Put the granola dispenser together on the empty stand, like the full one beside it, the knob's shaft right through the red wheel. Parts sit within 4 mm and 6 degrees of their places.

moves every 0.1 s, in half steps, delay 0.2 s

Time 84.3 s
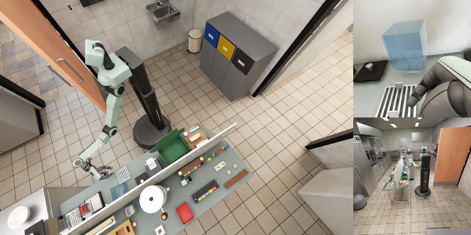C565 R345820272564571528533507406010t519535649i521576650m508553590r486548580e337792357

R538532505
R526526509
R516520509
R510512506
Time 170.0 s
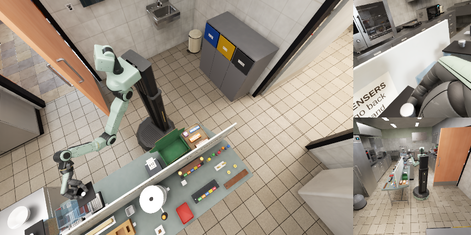C565 R339741233565564459449497414010t519536648i521575650m508554576r486551568e344773332

R414482457502504500500
R422492459504504500500
R433500463506502498500
R445508466508502498500
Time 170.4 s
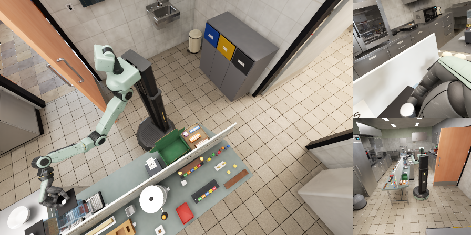C565 R319733223565564460449498414010t519536648i521575650m508554576r486551568e333755327

R459514470506502498500
R479522475504502498500
R493524482504500500500
R503520486
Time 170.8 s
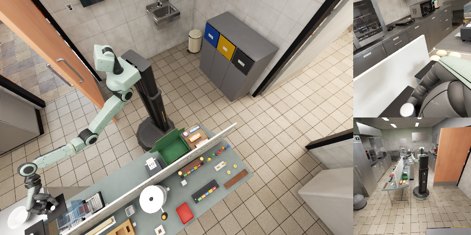C565 R306734216567565463449504414010t519536648i521575650m508554576r486551568e328739325

R504512492500502500500
R502506498
hold
hold
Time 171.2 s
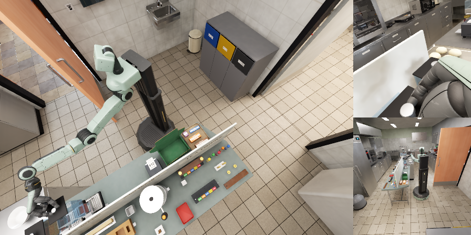C565 R306738213567565464449506414010t519536648i521575650m508554576r486551568e328737324

R502500500
R506502494t503511498i501491498
R512504488
R523504481502502498500
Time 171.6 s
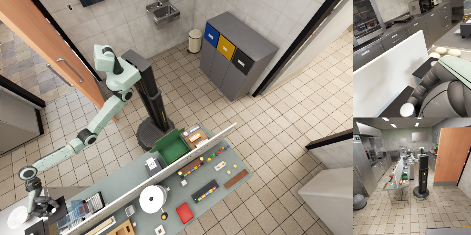C565 R306739213567565464448506414010t519536648i521575650m508554576r486551568e328737324

R531506475504502496500
R533508473502502498500
R525508477502502498500
R515510487
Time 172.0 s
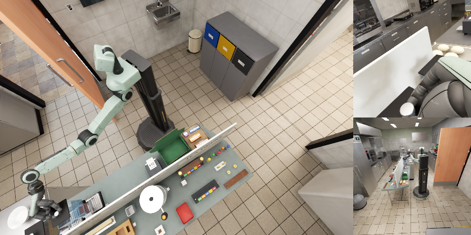C565 R311740208568564465448508415009t521537649i521576650m508554576r486551568e331736322

R506510496
R502512500
R500512500
R500512500t501509497i502489497
